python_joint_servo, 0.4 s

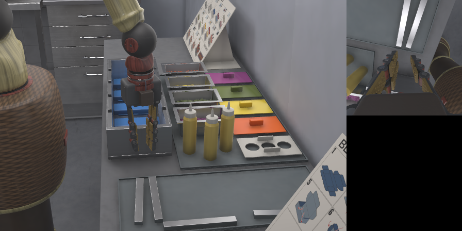R joints 27 7 39 106 2 27 44, 434 -199 126, 1 1 -100, -95 -30 -1, 29. Torso joints 355. Base. Camera 424 -1225 749, 8 88 -47, 100 -8 1
arm.servo_j([0.470, 0.121, 0.684, 1.855, 0.031, 0.475, 0.768])
arm.gripper.move(0.029)
torso.move(0.355)
base.move(0.000, 0.000, 0.000)

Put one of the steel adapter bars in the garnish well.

arm.servo_j([0.577, 0.304, 0.682, 1.680, -0.003, 0.459, 0.923])
